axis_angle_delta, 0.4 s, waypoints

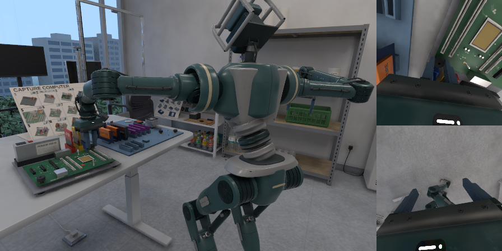R 140 -498 167, 1 1 -100, -91 -42 -1, 110. L 329 596 47, 0 0 -100, -56 83 0, 23. Base. Camera -676 610 413, 86 -42 -28, -44 -90 3

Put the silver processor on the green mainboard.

right position: 0.0 0.0 0.0; rotation: -0.05 0.08 1.00 0.5
left position: 0.0 0.0 0.8; rotation: 0.00 0.00 1.00 2.2; gripper: 5.2
base: 0.0 0.0 0.0
